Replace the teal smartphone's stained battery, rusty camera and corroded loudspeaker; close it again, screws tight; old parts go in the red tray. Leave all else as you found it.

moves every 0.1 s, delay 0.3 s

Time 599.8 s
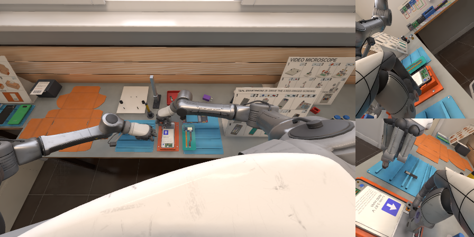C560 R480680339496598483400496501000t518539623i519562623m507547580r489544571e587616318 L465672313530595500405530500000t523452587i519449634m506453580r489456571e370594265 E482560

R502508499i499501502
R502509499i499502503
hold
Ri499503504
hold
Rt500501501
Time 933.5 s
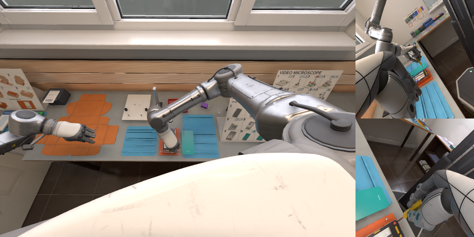C560 R495680306503600498567496426004t517542633i526562635m507563635r489536573e547592343 L399651303530595500405530500000t523452587i519450634m506453580r489456571e350568233 E482560

hold
R501500499501500500500
hold
R501499499
hold
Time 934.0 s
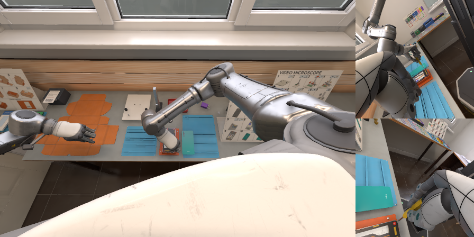C560 R495680306505600498576495436004t517542633i526562635m507563635r489536573e544592343 L399650303530595500405530500000t523452587i519450634m506453580r489456571e350568233 E482560

R501499501
R501500502
R501501501
R501503500
R501504499
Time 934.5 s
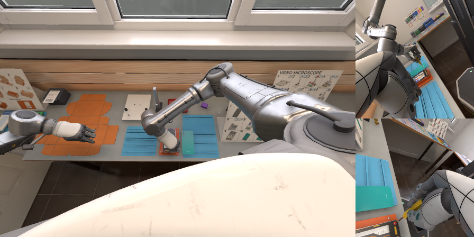C560 R495680307505600499577496436004t517542633i526562635m507563635r489536573e544592343 L399651303530595500405530500000t523452587i519450634m506453580r489456571e350568233 E482560

R501504499
R501503499
hold
hold
hold
